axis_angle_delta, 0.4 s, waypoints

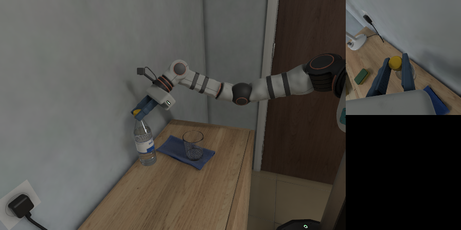R 662 -368 238, 86 12 -49, 14 -99 -1, 31. Camera 720 281 556, -24 -84 -48, -93 34 -12

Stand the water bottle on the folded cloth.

position: -8.7 -4.4 0.1; rotation: 0.00 0.02 1.00 11.4; gripper: 2.6
